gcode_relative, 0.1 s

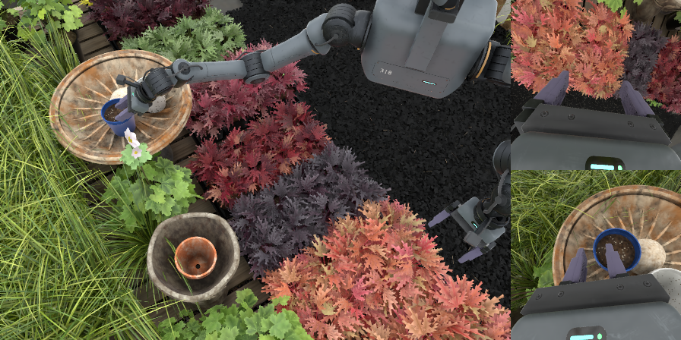R 428 -866 1107, 30 -69 -66, -88 -47 10, 36. L 608 176 1293, 14 -24 -96, -58 -80 12, 94. Camera 1124 -131 2287, -47 -17 -87, -34 94 0

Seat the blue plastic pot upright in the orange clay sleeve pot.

T1 G91 G1 X3.9 Y-4.6 Z-7.0 A0.0 B0.0 C0.5 S36.4
